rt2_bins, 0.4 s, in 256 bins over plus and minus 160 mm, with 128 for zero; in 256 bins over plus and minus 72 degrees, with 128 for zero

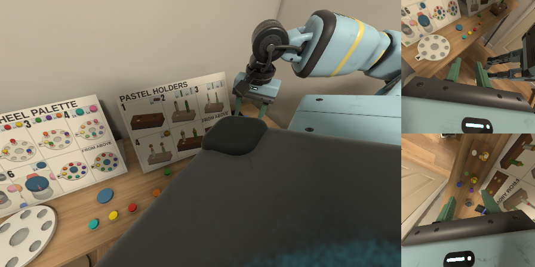R 224 -464 234, 0 -1 -100, 99 15 0, 60. L 412 296 249, 7 -77 -63, -99 -10 2, 34. Base. Head -54 46. Camera 121 -66 547, 41 -57 -72, -81 -58 0

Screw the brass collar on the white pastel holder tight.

1 128 128 128 128 128 128 117 128 128 128 128 128 128 177 128 128 128 128 128
